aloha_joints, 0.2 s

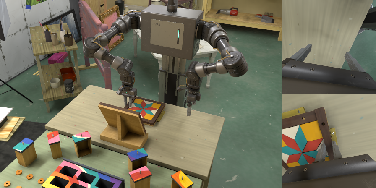R joints 80 20 -115 115 -68 -20 2, 390 -151 862, 0 0 -100, 1 -100 0, 22. L joints 89 35 -123 136 -66 -24 -84, 330 251 907, 0 0 -100, -100 -1 0, 110. Torso joints 824. Base. Camera 1756 539 1948, -77 -33 -55, -40 91 1
[1.553, 0.615, -2.151, 2.371, -1.144, -0.419, -1.460, 1.00, 1.405, 0.354, -2.000, 2.012, -1.186, -0.344, 0.041, 0.20, 0.824, 0.000, 0.000, 0.000]

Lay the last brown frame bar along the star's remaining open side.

[1.553, 0.615, -2.151, 2.372, -1.144, -0.419, -1.460, 1.00, 1.401, 0.353, -2.002, 2.007, -1.184, -0.347, 0.035, 0.14, 0.824, 0.000, 0.000, 0.000]
